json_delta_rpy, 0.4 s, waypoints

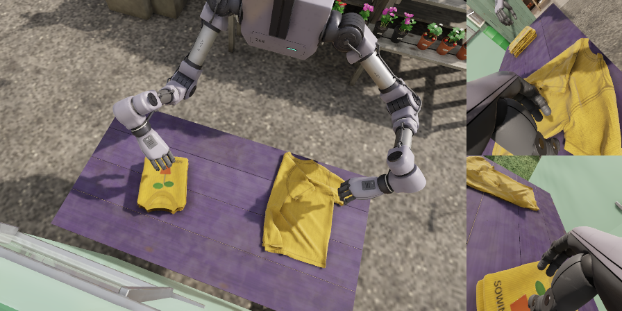R 577 -255 159, 3 6 -100, 50 86 7, 36, tips 15 21 124, 23 73 125, 5 72 125, -13 73 122, -34 74 110. L 459 423 94, 11 -3 -99, -22 97 -6, 33, tips 15 -23 124, 23 -71 125, 5 -71 126, -13 -71 122, -33 -72 109. Base. Camera 908 110 1138, -39 -13 -91, -33 94 1

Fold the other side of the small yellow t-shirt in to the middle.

{"right": {"position": {"x": 0.3, "y": -0.2, "z": 0.2}, "thumb": {"thumb_x": 0.2, "thumb_y": 0.3, "thumb_z": 0.0}, "index": {"index_x": -0.4, "index_y": 0.1, "index_z": 0.0}, "middle": {"middle_x": 0.0, "middle_y": 0.1, "middle_z": 0.0}, "ring": {"ring_x": -0.4, "ring_y": 0.0, "ring_z": 0.0}, "little": {"little_x": -0.3, "little_y": 0.1, "little_z": 0.0}}, "left": {"position": {"x": -14.3, "y": 7.6, "z": -53.6}, "rotation": {"roll": 0.2, "pitch": 5.1, "yaw": -0.8}, "thumb": {"thumb_x": 0.1, "thumb_y": 0.5, "thumb_z": 0.0}, "index": {"index_x": 0.1, "index_y": -0.2, "index_z": 0.0}, "middle": {"middle_x": 0.0, "middle_y": 0.6, "middle_z": 0.0}, "ring": {"ring_x": -0.1, "ring_y": -0.1, "ring_z": 0.0}, "little": {"little_x": -0.1, "little_y": -0.1, "little_z": 0.0}}, "base": {"forward": 0.0, "left": -0.1, "turn_left": 0.0}}
